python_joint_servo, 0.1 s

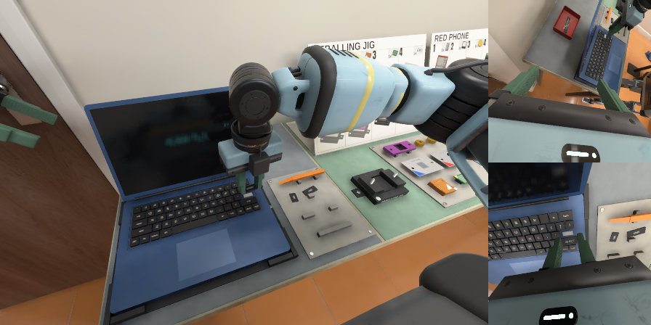R joints 132 34 -91 109 97 -91 70, 486 -128 55, 1 -1 -100, 8 -100 1, 29. L joints 135 42 -85 63 -47 86 -52, 635 231 188, -1 -71 -71, -97 -17 18, 110. Torso joints 285. Base. Head -19 44. Camera 229 -26 386, 68 -23 -69, -32 -95 0
right.servo_j([2.310, 0.599, -1.592, 1.900, 1.685, -1.591, 1.216])
right.gripper.move(0.029)
left.servo_j([2.348, 0.742, -1.491, 1.092, -0.816, 1.497, -0.902])
left.gripper.move(0.110)
torso.move(0.285)
base.move(0.000, 0.000, 0.000)
head.move(-0.330, 0.761)

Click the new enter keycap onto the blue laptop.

right.servo_j([2.310, 0.591, -1.599, 1.888, 1.680, -1.582, 1.294])
right.gripper.move(0.000)
left.servo_j([2.345, 0.741, -1.492, 1.091, -0.816, 1.495, -0.905])
torso.move(0.286)
